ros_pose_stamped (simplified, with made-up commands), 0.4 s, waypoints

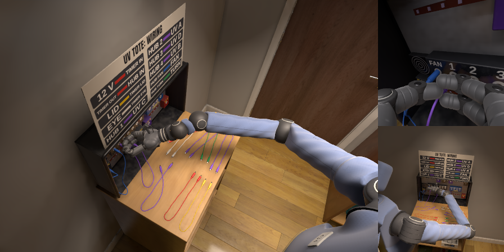R 896 108 187, 53 76 -38, 72 -64 -28, 0, tips 0 -8 159, 15 3 159, -15 9 160. Base. Camera 311 341 1132, 41 -45 -79, -68 -73 7
pose: {position: {x: 0.8961, y: 0.1079, z: 0.1874}, orientation: {x: -0.786, y: -0.270, z: -0.448, w: 0.330}}
gripper: {position: 0.0000}
thumb: {thumb_x: 0.0000, thumb_y: -0.0083, thumb_z: 0.1586}
index: {index_x: 0.0152, index_y: 0.0026, index_z: 0.1590}
middle: {middle_x: -0.0152, middle_y: 0.0088, middle_z: 0.1598}
base: {forward: 0.0000, left: 0.0000, turn_left: 0.000}

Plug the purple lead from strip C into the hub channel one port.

pose: {position: {x: 0.9019, y: 0.1022, z: 0.1926}, orientation: {x: -0.795, y: -0.174, z: -0.469, w: 0.343}}
thumb: {thumb_x: 0.0000, thumb_y: 0.0006, thumb_z: 0.1527}
index: {index_x: 0.0152, index_y: -0.0024, index_z: 0.1560}
middle: {middle_x: -0.0152, middle_y: 0.0020, middle_z: 0.1558}
base: {forward: -0.0001, left: 0.0000, turn_left: 0.000}
